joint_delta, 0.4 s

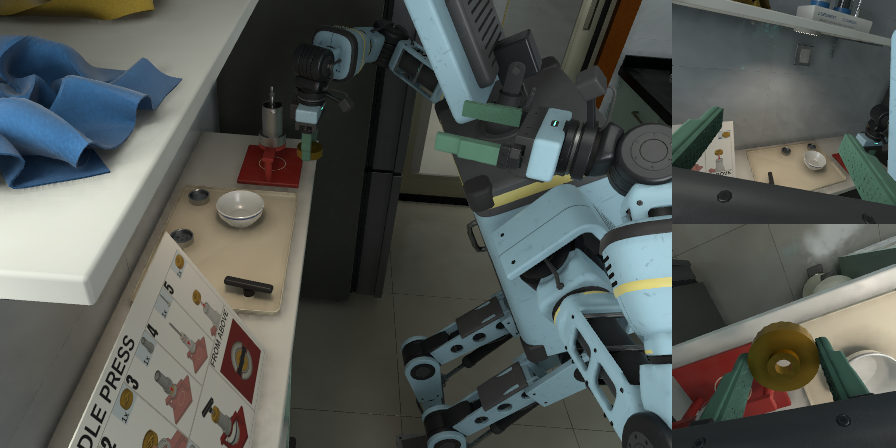R joints 138 53 -95 112 -76 95 -111, 461 -253 152, 0 0 -100, 17 98 0, 58. L joints 67 92 46 141 -72 67 44, 274 261 490, 89 -45 -7, -46 -89 -6, 110. Torso joints 384. Base. Camera 454 865 789, -5 -79 -61, -100 1 7

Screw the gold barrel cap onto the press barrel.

R501498500499501501501489 L500498500500500501499500 B492491475
